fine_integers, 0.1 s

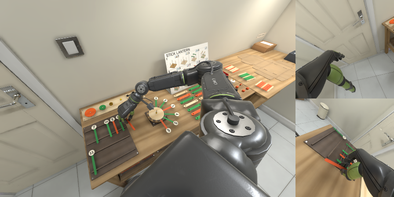R 405 -179 55, 4 6 -100, 13 99 6, 5, tips 14 35 124, 24 54 125, 7 56 125, -10 43 56, -22 42 51. L 324 493 344, 0 0 -100, -100 0 0, 96, tips 15 12 123, 21 -106 124, 4 -106 125, -13 -107 122, -28 -104 102. Base. Head -41 48. Camera 81 -51 607, 50 -44 -74, -66 -75 0
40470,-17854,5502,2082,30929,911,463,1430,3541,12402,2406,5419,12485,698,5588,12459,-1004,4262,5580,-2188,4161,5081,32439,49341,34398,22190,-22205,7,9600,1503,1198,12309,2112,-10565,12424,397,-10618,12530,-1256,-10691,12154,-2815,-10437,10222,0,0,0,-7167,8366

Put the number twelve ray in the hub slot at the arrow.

42733,-24154,5498,1377,30832,912,0,1630,5208,11847,2185,4722,12192,570,4733,12017,-1056,4217,5647,-2140,4144,5103,32466,49366,34374,22185,-22201,2,9600,1502,1196,12309,2112,-10564,12424,397,-10618,12530,-1257,-10692,12154,-2816,-10437,10222,-2,-2,-3,-7163,8366
